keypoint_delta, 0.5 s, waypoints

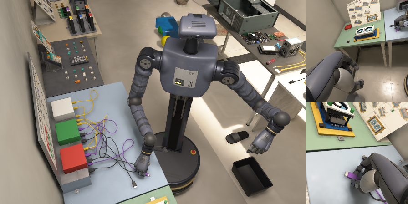R 25 1409 715, 6 100 -5, -44 -2 -90, 2, tips 14 34 124, 17 58 125, 7 43 71, -10 40 63, -21 39 57. L 566 1130 730, -16 98 12, 61 0 79, 16, tips 15 -25 124, 15 -70 125, 6 -43 74, -10 -40 66, -21 -39 60. Base. Camera 1423, 4 74 67, 100 -5 0

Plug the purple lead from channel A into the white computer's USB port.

R500477502497500495501500503t505531486i505468482m500500495r500500495l501501496 L500500499503500504497500497t500500500i500500500m500500500r500500500l500500500 B500500500
